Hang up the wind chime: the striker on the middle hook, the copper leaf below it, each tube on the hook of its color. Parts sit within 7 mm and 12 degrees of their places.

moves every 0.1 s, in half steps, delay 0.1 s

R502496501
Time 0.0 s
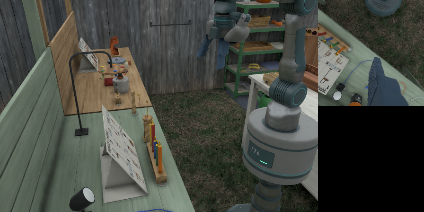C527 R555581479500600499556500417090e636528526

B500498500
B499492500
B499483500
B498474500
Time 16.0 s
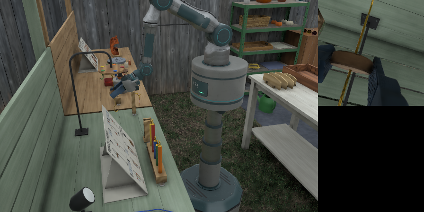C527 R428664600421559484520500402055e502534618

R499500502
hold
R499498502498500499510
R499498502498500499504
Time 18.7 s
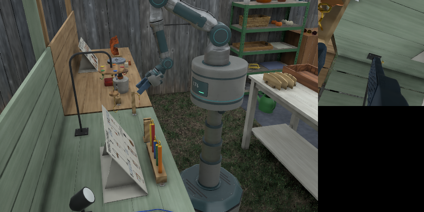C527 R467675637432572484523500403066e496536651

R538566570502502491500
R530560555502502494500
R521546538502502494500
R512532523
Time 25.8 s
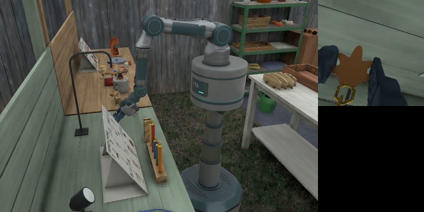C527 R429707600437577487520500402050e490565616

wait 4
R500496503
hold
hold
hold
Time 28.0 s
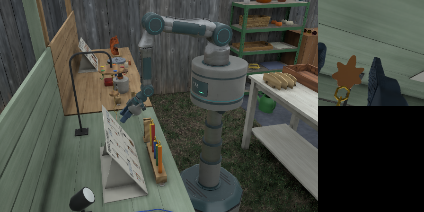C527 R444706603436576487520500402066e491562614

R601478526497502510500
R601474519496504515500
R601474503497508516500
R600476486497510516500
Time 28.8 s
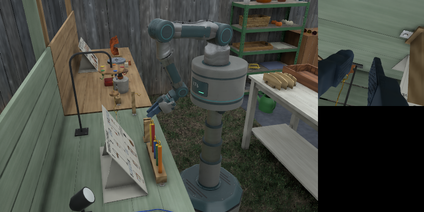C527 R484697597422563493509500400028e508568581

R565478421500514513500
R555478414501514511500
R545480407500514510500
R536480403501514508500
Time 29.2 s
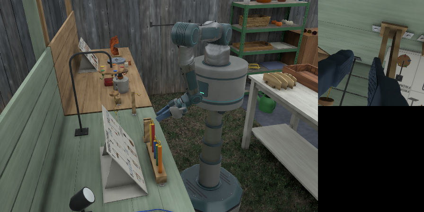C527 R497693579417556500500500400028e537566557

R527480401501514508500
R520480397499514507500
R511480398499512507500
R503478399499512507500
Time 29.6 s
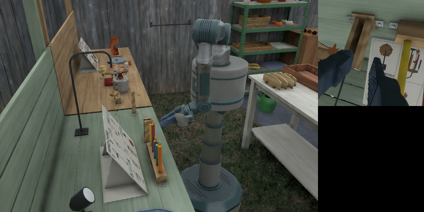C527 R501689558414551509490500401028e555561550

R497480412501510506500
R493484427501508506500
R493488448502506504500
R494490466
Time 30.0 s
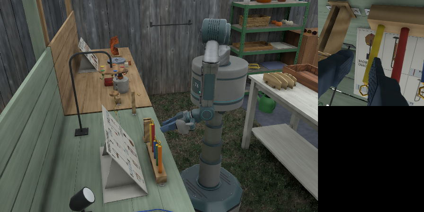C527 R501687542413548515483500401028e560562548

R496492483499500502500
hold
hold
R486500504
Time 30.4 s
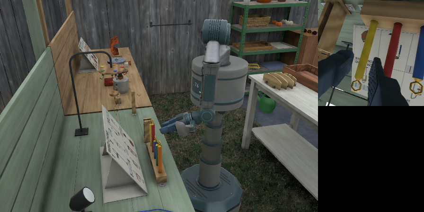C527 R500686540413547515483500402028e561562548

R471504504
R454508509
R444510511
R446510512
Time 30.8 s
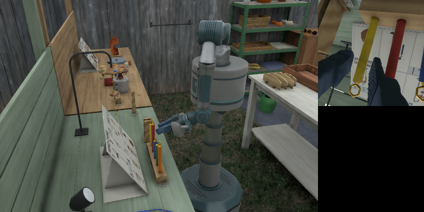C527 R492688541413547515483500402028e554564550

R451508512
R464504512
R477500512
R490498510
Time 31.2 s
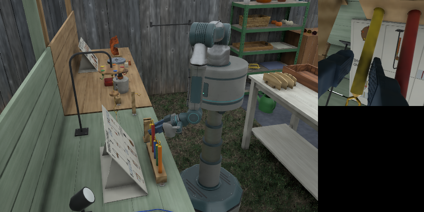C527 R484689543413547515483500402028e548565552

R496498505
hold
R499496502500500500484
hold
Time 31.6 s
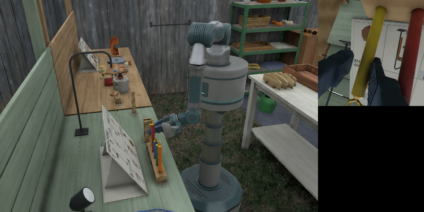C527 R484689543413547515483500401028e547566552

hold
R500498503
hold
hold
R499484502
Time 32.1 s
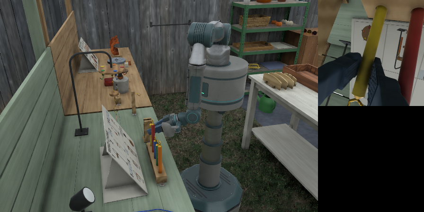C527 R484689543413547515483500401016e547566552

R499468502
R499450502
R497440503
R488430508500492500500
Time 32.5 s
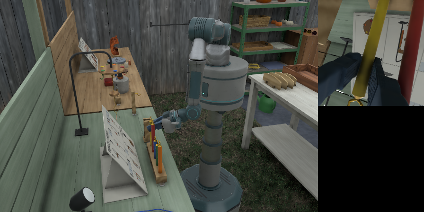C527 R484681543413547515483500401016e548557554

R476426517500482500500
R462432528500472500500
R455442536500466500500
R454454543500462500500
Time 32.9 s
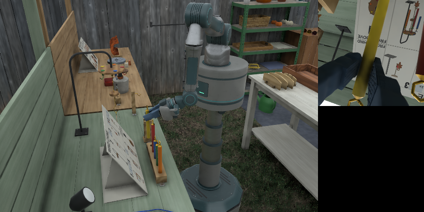C527 R478669547412547502498500400016e544546560

R456462547499462502500
R458470554499462502500
R460476558500460500500
R462484565498460499500
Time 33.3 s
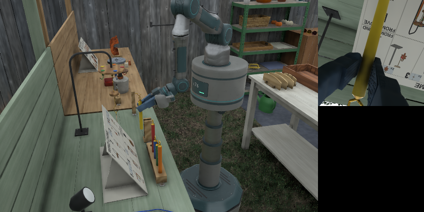C527 R468661559415547475528500404016e525536578

R463490570498460499500
R464498579498460499500
R466504586500460500500
R468512593497460500500
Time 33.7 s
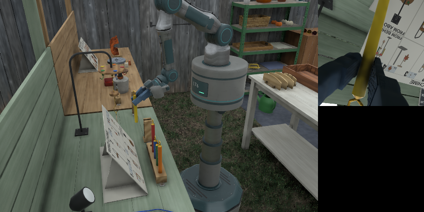C527 R462660572424548455551500414016e511534597

R470518597497460500500
R470522600498462499500
R470526600500462500500
R466524599500462500500
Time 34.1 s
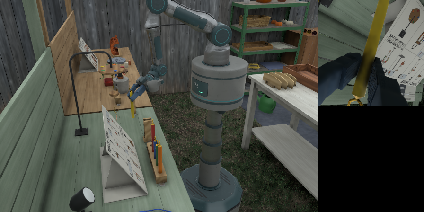C527 R456665594441547434574499433016e495540637

R464524597500462500500
R459516588500462500500
R456508578500460500500
R451494563502460501500
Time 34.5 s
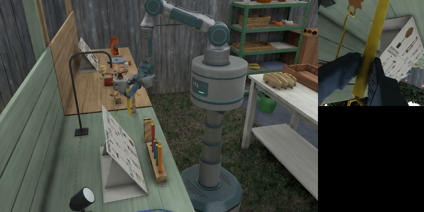C527 R448669613461546420590499456016e493546661

R448482551503462500500
R445470535503462500500
R443462525500462500500
R440454516500462500500
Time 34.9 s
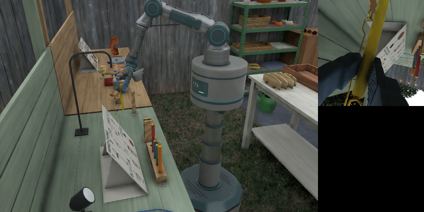C527 R437663621485547413598500483016e493551667

R440446510500464500500
R445448504500468500500
R453452500499472502500
R466464498499480502500
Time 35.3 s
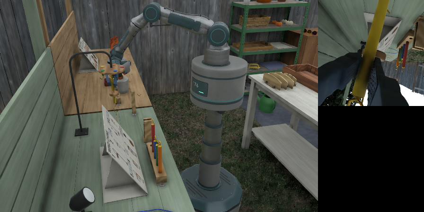C527 R427654622504548412600499505016e491556665

R476474498497488500500
R486486499498494499500
hold
hold
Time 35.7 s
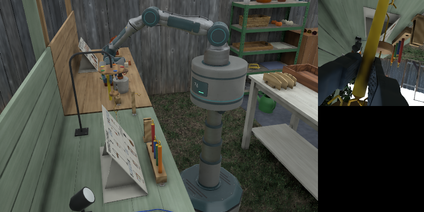C527 R423649622512547413599499513016e489561664

R500498500
R497496500
R487494497
R475490492499498502500
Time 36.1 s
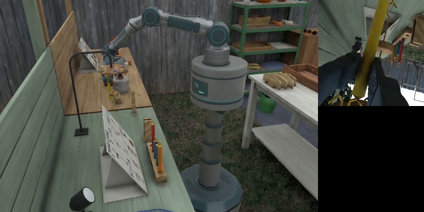C527 R423649622512547413599499513016e489561664

R457486483
R444480477500502500500
R448482472500504500500
R463484472500506500500
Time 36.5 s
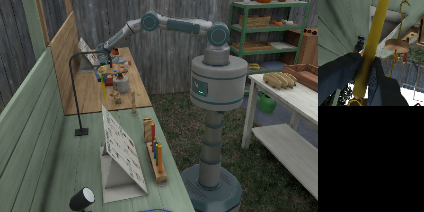C527 R413646617512547413599499513016e487569661

R488492477
R508498484499500502500
R520504491
R521506494500498500500
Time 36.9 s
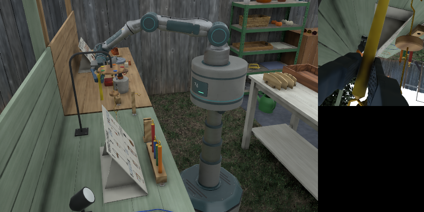C527 R413645613511547412599500512016e487567659

R518510494
R515514494
R511514496
R507512498
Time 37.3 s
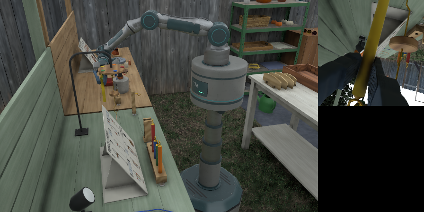C527 R417648611511547412599500513016e487565658

R503508500
R502502501
hold
hold
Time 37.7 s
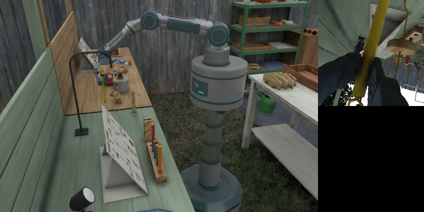C527 R417649611511547412599500513016e487565658

R499498502500500500510
R499498502500500500505
hold
hold
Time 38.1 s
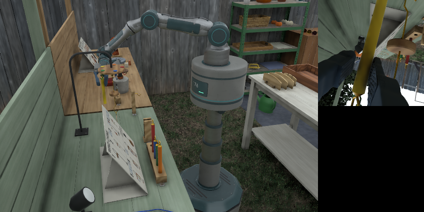C527 R417649611511547413599500513024e487565658

hold
hold
R499500502500500500506
R502500501
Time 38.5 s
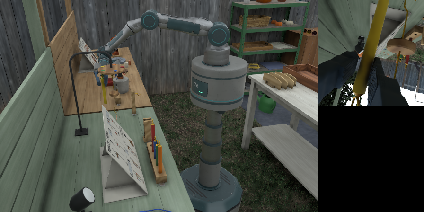C527 R417649611511547413599500513022e487565658

R506498502
hold
hold
hold
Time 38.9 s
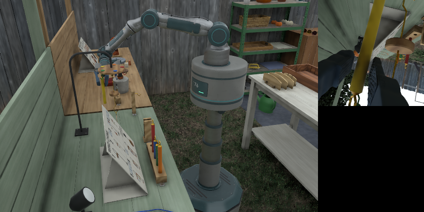C527 R418649611511547413599500513028e487564658

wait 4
R499500502
hold
hold
hold
R495500519
R494500539
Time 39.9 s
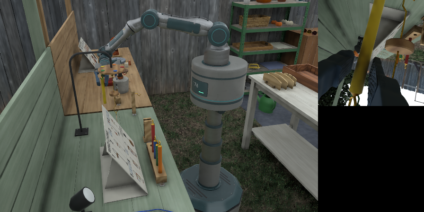C527 R418649612511547413599500513028e487565658

R496502564
R505504576500504500500
R534516562503514500500
R566524536507524501500
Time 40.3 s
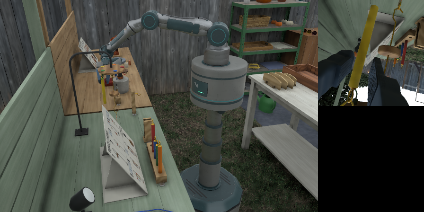C527 R419650624509547412599500511028e488566664

R589528506507530501500
R598530482506532499500
R597530461504532498500
R596528447501532498500
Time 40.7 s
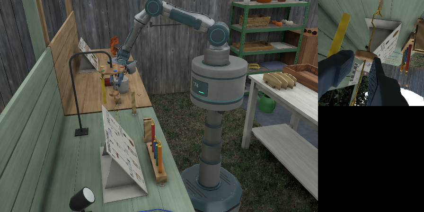C527 R437657624489550414599501488028e494548667

R590526434497532497500
R584526426494530498500
R576524423494530501500
R572524419493530502500
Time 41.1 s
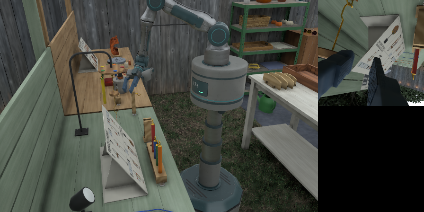C527 R455662610470548418594500466028e496539661

R567522415490530502500
R564524413489530504500
R560524412491530505500
R555524411492530506500
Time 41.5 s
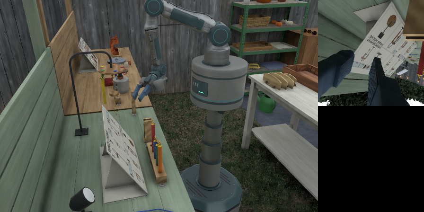C527 R471668590449542425583499444028e491547638

R552524408491530508500
R552526408491532508500
R549526408491532508500
R546524406491532511500
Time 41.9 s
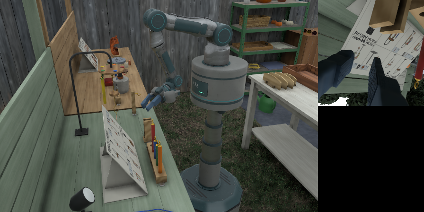C527 R482674570432535436569500427028e498561598

R545524405490532512500
R543526403490532512500
R540526404490534512500
R539526402491534514500
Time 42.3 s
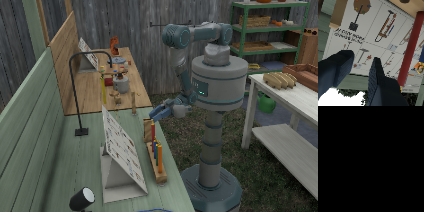C527 R491680550417525450551501414028e529573561

R540526401493534512500
R537530401493534512500
R536532400493536512500
R534534399494536513500
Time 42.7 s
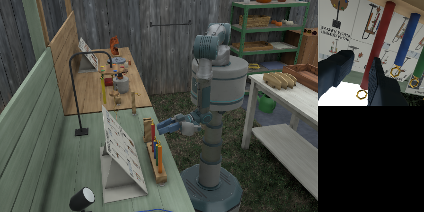C527 R499686530405514471529501404028e559582546

R534534399495534512500
R532536402495534512500
R527534411497532510500
R523532425498526509500
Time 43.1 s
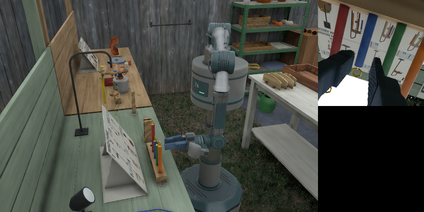C527 R506694510400504496504500400028e574601544

R516522443499520507500
R509514461499514504500
R502504478499506504500
R498500493499500502500
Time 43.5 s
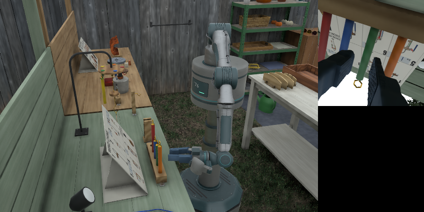C527 R509698501400501508492500400028e577616548

hold
hold
hold
hold
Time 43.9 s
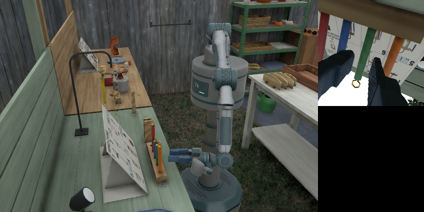C527 R509698500400500507493500400028e578618549

hold
R499494504
hold
hold
hold
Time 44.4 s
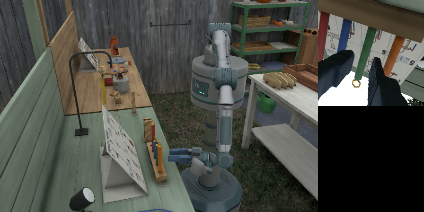C527 R509698500400500507493500400028e577618548

R486494504
R471492504
R454488506
R445488507
R445486507
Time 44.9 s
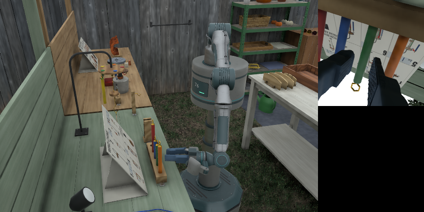C527 R502697501400500507493500400028e572616548

R454488506
R465490508
R475494511
R488494508
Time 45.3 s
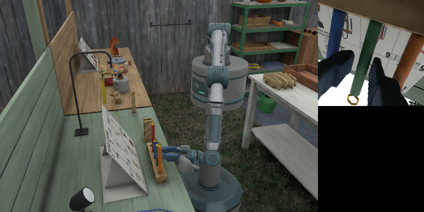C527 R493695502400500507493500400028e567615549

hold
hold
R500496503500500500485
hold
hold
